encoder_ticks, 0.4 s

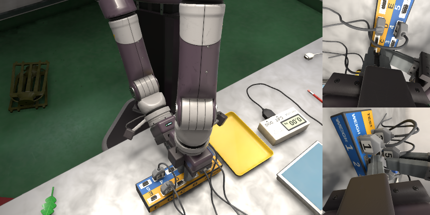R joints -52 85 29 36 1 -30 -90, 460 323 850, 54 68 -50, 31 39 87, 0. L joints 19 56 31 66 0 27 -58, 486 340 878, 1 0 -100, -62 -78 0, 14. Torso joints 840. Camera 800 399 1486, -60 -24 -76, -36 93 -1
1455,3013,2382,2457,2058,1702,1021,0,2269,2683,2398,2798,2052,2354,1385,14,840

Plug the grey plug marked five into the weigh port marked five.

1456,3003,2386,2464,2053,1704,1024,0,2269,2681,2399,2799,2051,2354,1386,0,840
